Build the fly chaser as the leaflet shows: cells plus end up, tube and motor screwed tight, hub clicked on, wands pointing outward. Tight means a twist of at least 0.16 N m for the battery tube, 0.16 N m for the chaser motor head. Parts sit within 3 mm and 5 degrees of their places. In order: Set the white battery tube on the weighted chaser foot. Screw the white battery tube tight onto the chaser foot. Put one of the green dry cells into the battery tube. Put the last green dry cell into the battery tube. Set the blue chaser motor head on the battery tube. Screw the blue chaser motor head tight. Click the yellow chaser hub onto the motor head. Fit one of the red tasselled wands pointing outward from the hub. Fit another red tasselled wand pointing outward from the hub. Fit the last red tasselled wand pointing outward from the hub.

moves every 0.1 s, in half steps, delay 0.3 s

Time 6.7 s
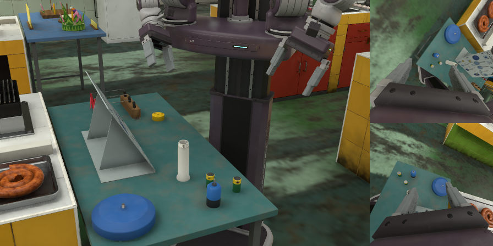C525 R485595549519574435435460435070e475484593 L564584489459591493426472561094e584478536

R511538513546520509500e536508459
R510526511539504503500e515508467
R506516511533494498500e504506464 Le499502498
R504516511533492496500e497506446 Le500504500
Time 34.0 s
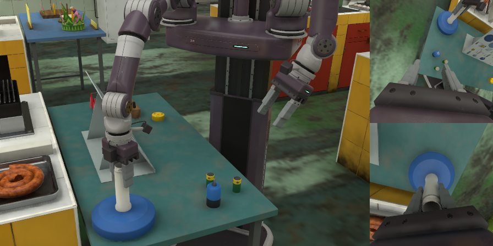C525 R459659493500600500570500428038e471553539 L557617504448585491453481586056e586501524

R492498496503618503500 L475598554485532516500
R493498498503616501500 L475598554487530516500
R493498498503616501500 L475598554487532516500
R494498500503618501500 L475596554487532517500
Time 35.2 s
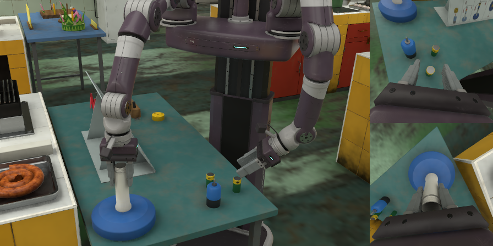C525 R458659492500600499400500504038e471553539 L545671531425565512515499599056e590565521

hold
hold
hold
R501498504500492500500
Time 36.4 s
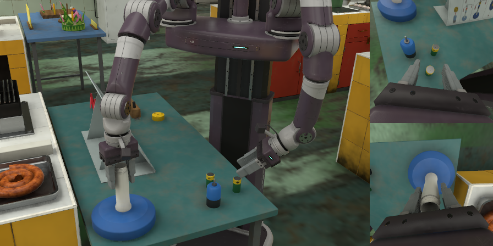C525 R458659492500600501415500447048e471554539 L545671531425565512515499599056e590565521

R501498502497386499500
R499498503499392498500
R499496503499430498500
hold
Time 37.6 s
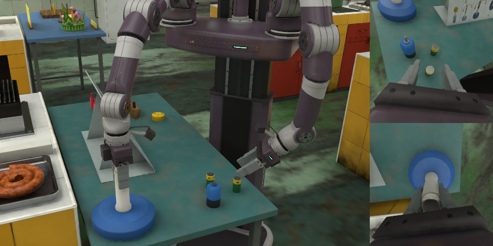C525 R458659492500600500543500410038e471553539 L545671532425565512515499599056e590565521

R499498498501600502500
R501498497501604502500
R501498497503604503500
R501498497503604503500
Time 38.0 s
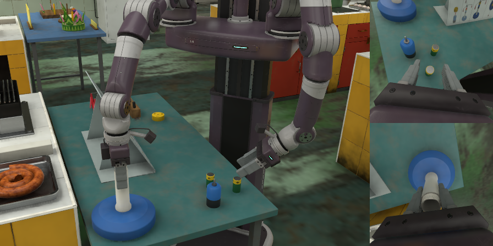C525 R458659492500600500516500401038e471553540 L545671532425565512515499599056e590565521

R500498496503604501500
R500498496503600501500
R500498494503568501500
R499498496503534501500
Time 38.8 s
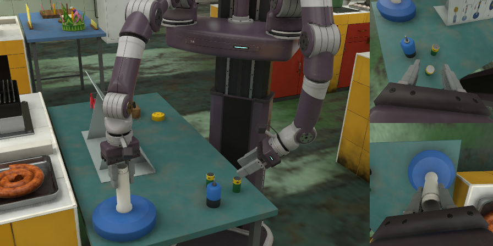C525 R459659492499600500415499447037e472553539 L545671531425565512515499599056e590565521

L481544507
L488534507
L493520505498498501500
hold
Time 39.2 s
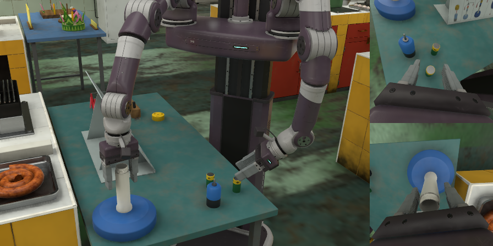C525 R458659492500600500414500449070e471554540 L543675531425565512515499599056e588569522

hold
L501498502500500500460
L501498502500500500460
L501498502500500500460
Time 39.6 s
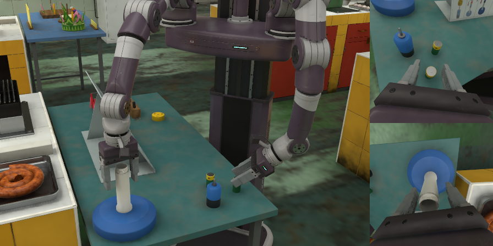C525 R458659492500600500414500450070e471554540 L541680532425565512515500599056e586574523

L499498503500500500474
hold
hold
hold
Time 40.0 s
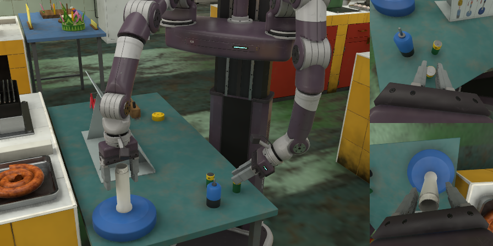C525 R458659492500600500414501450070e471554540 L542680532425565511515500599025e586574523

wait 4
L501498502
hold
hold
R501464502 L499464503
R499426503 L498428501
R493400509496504500500 L487404494
R484400525492508496500 L474400486
R467422544484514491500 L455404476501502502500
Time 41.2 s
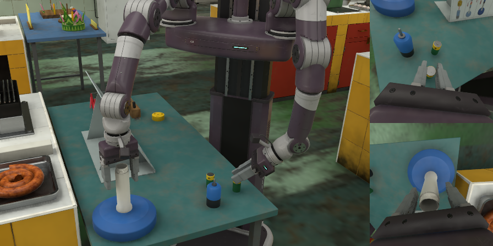C525 R458657492500600501414501450070e471551539 L542678532425565511515500599024e586572523

R453450562478520487500 L438416465501504502500
R446466573473524484500 L422434456
R442470575472526487500 L413450449
R442470575471526491500 L410460446499502503500
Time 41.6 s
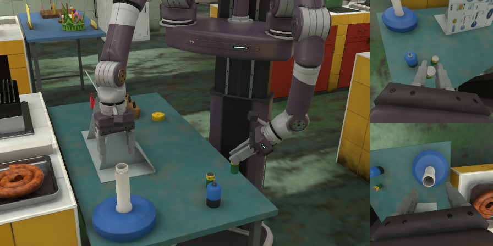C525 R456640494502600496412499453070e468529543 L538661530425565511515500599024e581552521

R444468574471526491500 L409464444
R446468573469524492500 L409464444
R447470575470524494500 L409464444501502502500
R445470576471524496500 L409466444
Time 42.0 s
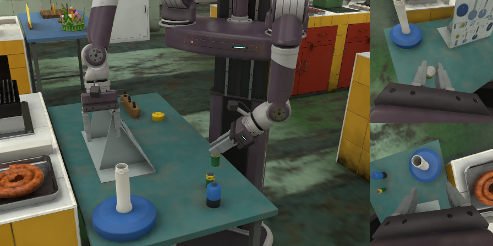C525 R443632511508596472404500471070e457518557 L520648519425565513517499599024e566542520

R444470574469524497500 L408466442
R443470572470524498500 L410466441498500501500
R442468573470524498500 L410464441498502501500
R443468572470524500500 L413466444
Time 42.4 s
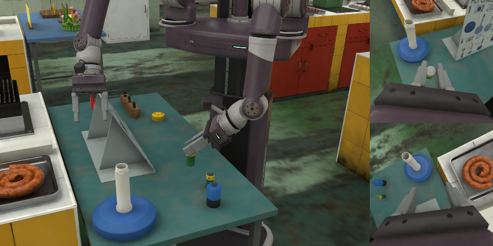C525 R431626527506587451401500488070e452515578 L501641508425565515518499598024e554538519

R448472568473524501500 L417468449
R459476556477518502500 L434474460
R470482541484512502500 L453478470
R487490522492506501500 L476486481
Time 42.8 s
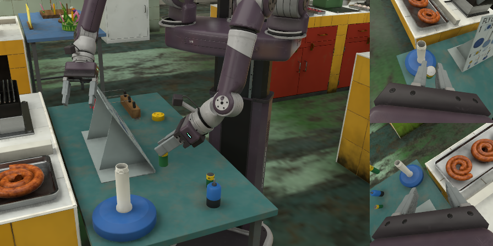C525 R419619542496574433400500506070e450516595 L482634496425565516520499598024e545538518

hold
hold
hold
R503498501 L501498504500502500500
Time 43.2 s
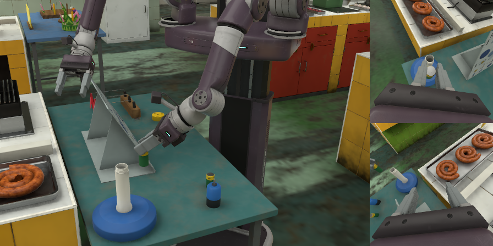C525 R412616550488565425401500516070e449517603 L471631490425565515520500598024e540540517

hold
L503498501
hold
hold
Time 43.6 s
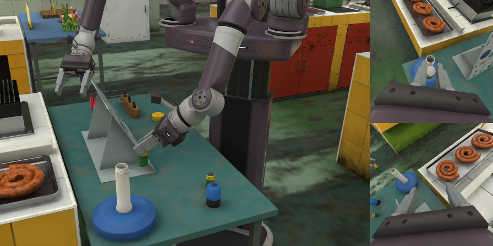C525 R412616550488565425401500516070e448517603 L471630490425564515520500598024e540540517

L503498501
hold
hold
R504498500
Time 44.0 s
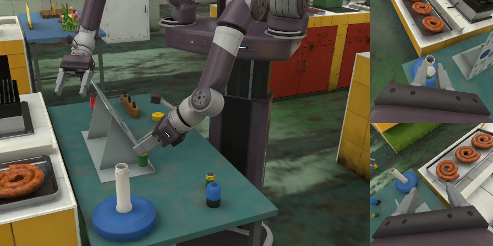C525 R412616550488565425401500516070e448517603 L471631490425565516520500598024e540540517

R506498500 L504498500
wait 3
L481498505
L459498509
L444496510
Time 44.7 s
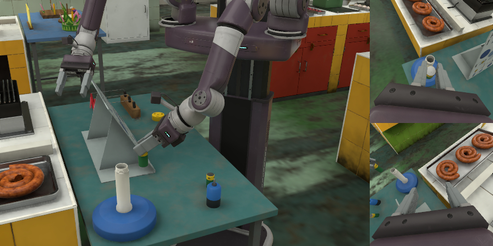C525 R412616550488565425401500516070e449517603 L471631489425565516520500598024e540540517

L445498512
L456502508
L470508507
L486510503
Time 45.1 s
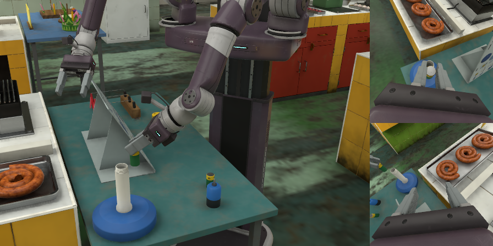C525 R412616550488565425401500516070e449517603 L465631491425565516520499598024e536542518

L499516503
L504522500
L504530500
L504536500
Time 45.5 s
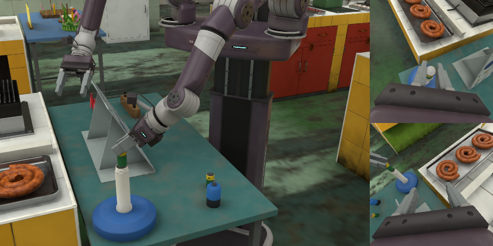C525 R412616550488565425401500516070e449517603 L456632492425565516520500598024e532546520

L504532500
L504520500
hold
hold
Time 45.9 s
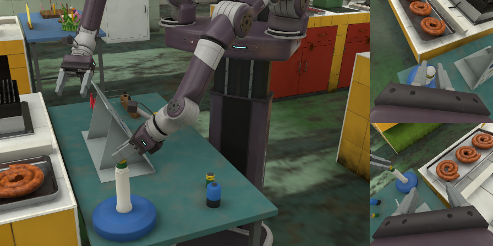C525 R412616550488565425401500516070e449517603 L456639492425564516520499598024e532552520

hold
L504498500500500500532
hold
hold
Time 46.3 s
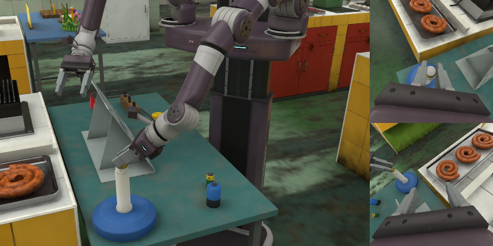C525 R412616550488565425401500516070e449517603 L456642492425564516520500598024e532555520

hold
L515486501
L539466501
L564466513
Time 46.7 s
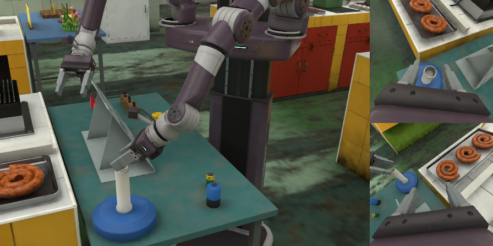C525 R412616550488565425401500516070e449517603 L456642492425564516520500598056e532555520

L580490539500502500500
L588516559
L589526567502504499500
L588530570
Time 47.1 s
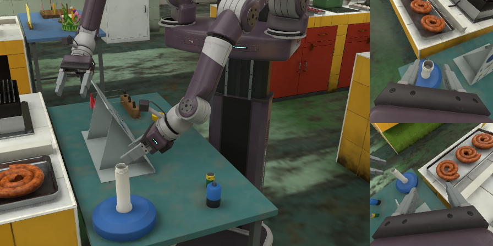C525 R412616550488565425401500516070e449517603 L465637493425564515520500598056e535547519

L588530570500504500500
L589530569500504500500
L589530569500504500500
L588534570502504499500
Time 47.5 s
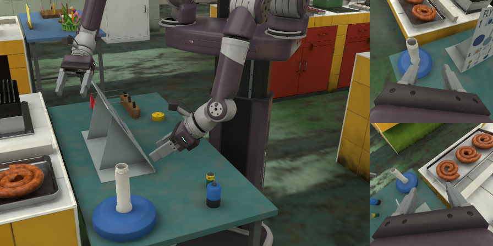C525 R412616550488565425401500516070e449517603 L483642507425564516521500598056e542543521

L585538569502504499500
L582544566500504500500
L579554563500504500500
L573562558
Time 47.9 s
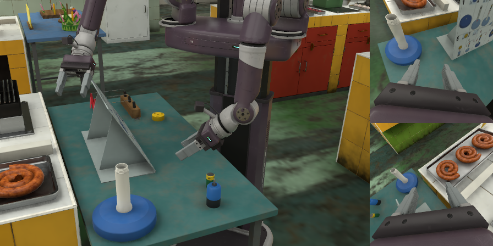C525 R412616550488565425401500516070e449517603 L499648518426565518523500597056e551544523

L564566551502502499500
L551562541500502500500
L539554530
L524536519
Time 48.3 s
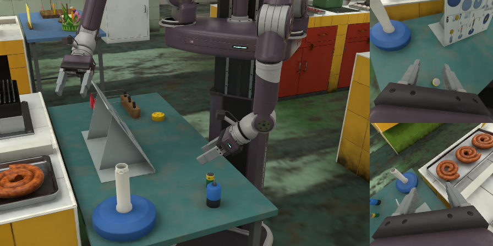C525 R412616550488565425401500516070e449517603 L516661532426564520526500597056e560554523

hold
hold
hold
L503500501
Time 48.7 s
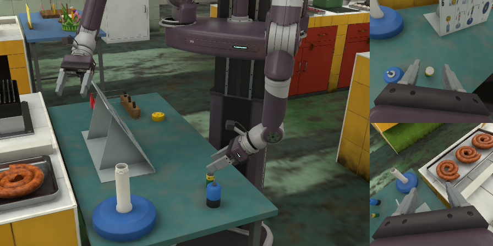C525 R412616550488565425401500516070e449517603 L523671537426564520526500596056e566565524

hold
hold
hold
L494520502
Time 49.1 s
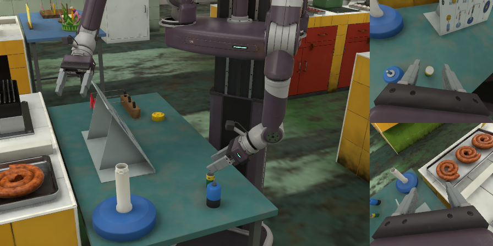C525 R412616550488565425401500516070e449517603 L523671537426564520526500596056e566565524

L489540504
L488544507
L491534505
L497520503
hold
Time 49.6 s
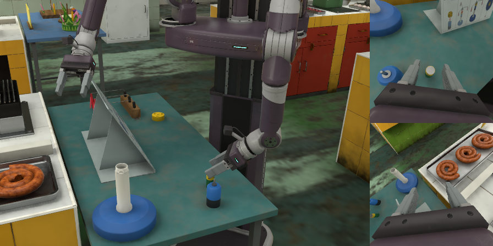C525 R412616550488565425401500516070e449517603 L521677538426564521527500596056e565570525

hold
L501498502500502500460
L501498502500502500460
L503498501500500500461
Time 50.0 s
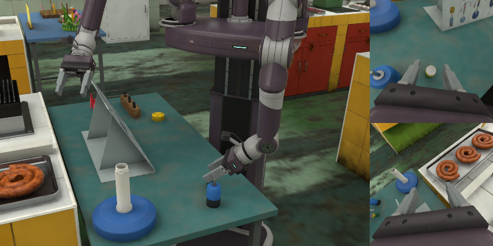C525 R412616550488565425401500516070e449517603 L520680538426564520526500596056e564574526

hold
hold
hold
L500468500
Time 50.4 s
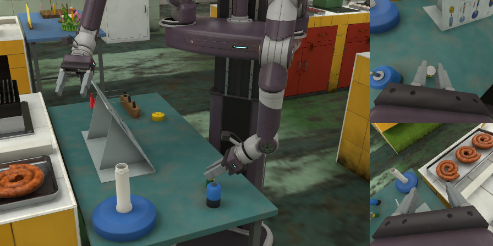C525 R412616550488565425401500516070e449517603 L520680538426564521527500596025e564574526

L497436497
L486416484500500500500
L469414469
L452424451501498502500
L439438439
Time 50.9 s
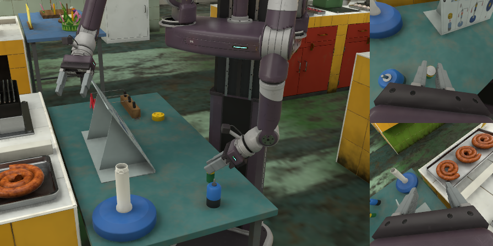C525 R412616550488565425401500516070e449517603 L520672537427565520526500596025e563568525

L433446433501498502500
L432448431501498502500
L434448431
L437450432499496503500
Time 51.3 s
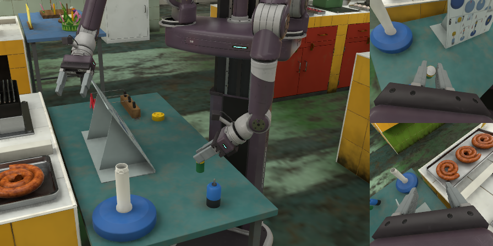C525 R412616550488565425401500516070e449517603 L511659529426565519525500597025e557553523

L437450432
L435450432500496500500
L434450431500496500500
L435450432
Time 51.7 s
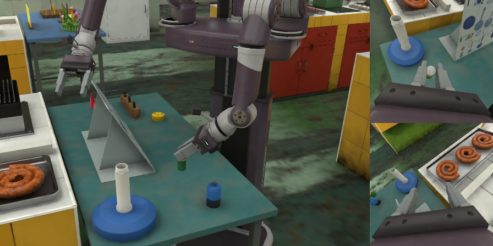C525 R412616550488565425401500516070e449517603 L497649514426564518524500597025e550546521

L438450435
L444454440498496501500
L457464452
L470472464
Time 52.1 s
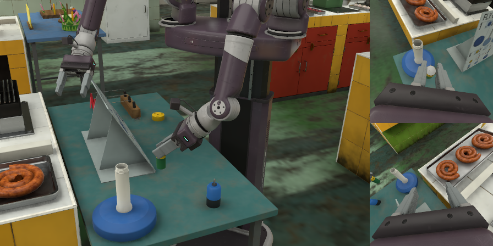C525 R412616550488565425401500516070e449517603 L480638499425564517522499598025e544541519

L485484482
L496494495
L503498501
hold
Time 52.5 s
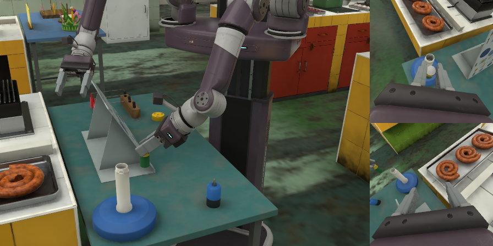C525 R412616550488565425401500516070e449517603 L471631489425564515520500598025e540540517

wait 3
L481498505
L457498510
L443498513
L443498514
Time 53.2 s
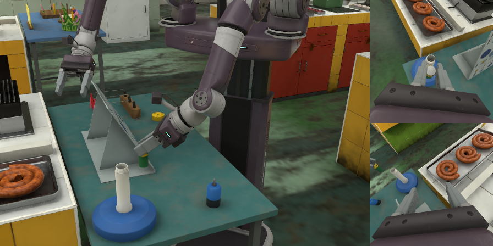C525 R412616550488565425401500516070e449517603 L471631489425564515520500598025e540540517

L455502510
L469506507
L487510505
L499514503
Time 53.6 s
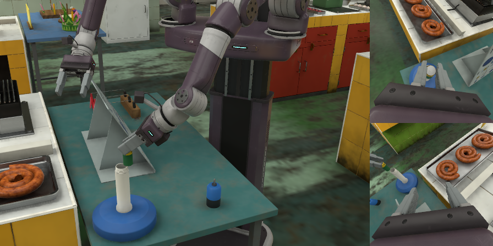C525 R412616550488565425401500516070e449517603 L459631492425564515520500598025e534543519

L503522501
L503532501
L503534501
L503532501
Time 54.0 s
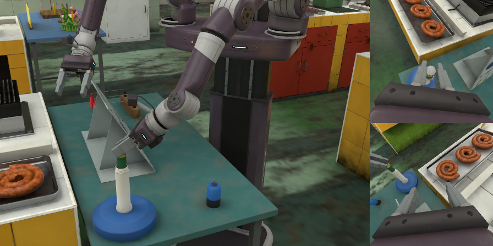C525 R412616550488565425401500516070e449517603 L456634492425564515520500598025e532547520

L503518501
hold
hold
hold
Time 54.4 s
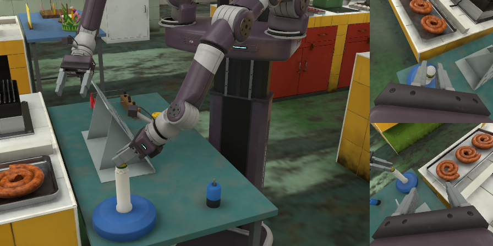C525 R412616550488565425401500516070e449517603 L456641492425564515520500598025e532554520

hold
R530480493513474517504 L502498499501500502531
R558462485525446533500 L508494499
R580446479532428541500 L530474495500498500500
R588444478534420541500 L557456492500496500500
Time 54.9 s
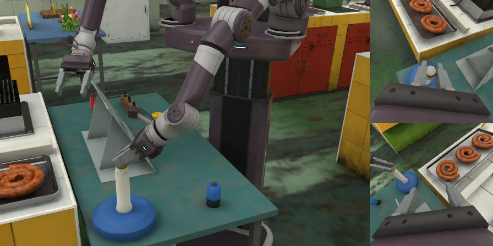C525 R412616550488565425401500516070e449517603 L456641492425564515520500598025e532555520

R592450479533416537500 L583458489500488500500
R592468479529414532500 L602470488500480500500
R590498478527414526500 L612478486502474499500
R588528478524416523500 L614482486502472499500
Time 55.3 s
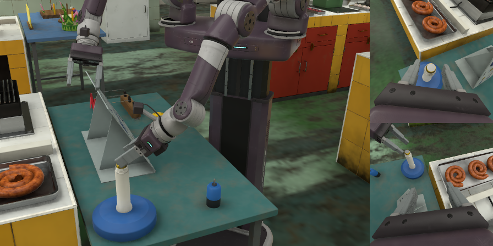C525 R426607546501578437408476469074e459504599 L461637491424564514518500598056e535549519

R589548480520414520500 L614482486502472499500
R589556480520412518500 L616482485501472497500
R587558483517412517500 L616484485499472498500
R587558481514412516500 L616484485500472500500
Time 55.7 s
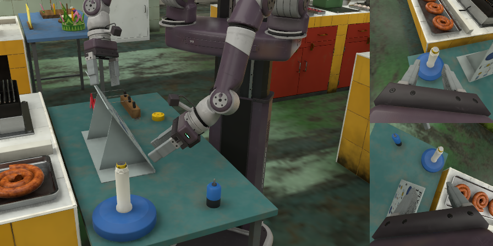C525 R444606542514590459449471419074e465497591 L483632487423564501501500600056e547536518

R585556482513410512500 L617484487502472499500
R583556482512408510500 L616482485502470499500e566474512
R582558480510408509500 L616482485502470499500e567476514
R580558479503408509500 L614482486500472500500e567478514
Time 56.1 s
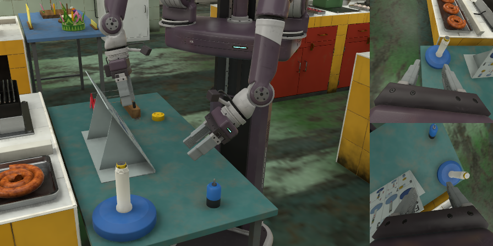C525 R460617538520596480503480402074e469503576 L504629484424564487483500599056e561529519

R579556477497408510500e533532469 L614484486500472500500e565480514
R578556475495408508500e566548452 L617484487499472498500
R580558473495408508500e572554459 L616482485501470497500e536488506
R579560471495408508500 L616484485502470499500
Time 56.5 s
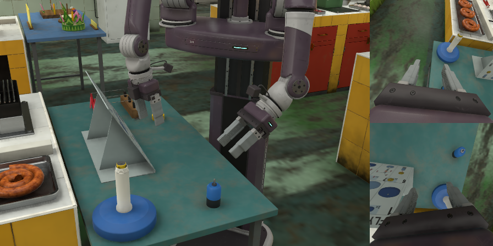C525 R479631532516599504570491429074e478514562 L531625480429564470461500592056e575523522

R577558472494408507500 L616484485502470499500
R579556471492408503500 L617482487500472500500
R579558471491408499500 L612482486499472498500
R579558471490408495500 L605484489499474498500
